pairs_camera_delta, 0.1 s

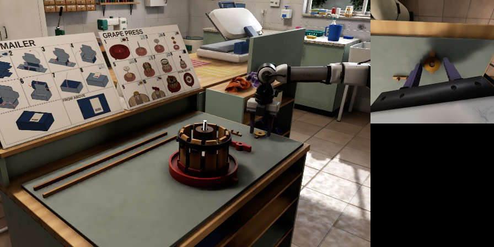R 285 30 1273, -2 92 38, 90 18 -40, 54. Base. Camera 1412, 2 -93 -37

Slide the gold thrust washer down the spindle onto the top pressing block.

position x=+0 y=+1 z=+0 grip=-38 | base forward=+0 left=+0 turn_left=+0.0
